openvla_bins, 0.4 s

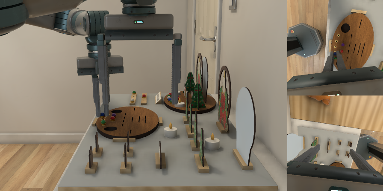R -7 4 665, 1 97 24, -100 0 3, 128. L -123 49 973, 2 97 24, 97 -7 23, 13. Camera 343, -2 -97 -24

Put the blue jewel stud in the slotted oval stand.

128 128 128 128 128 128 255 128 132 128 128 128 128 0
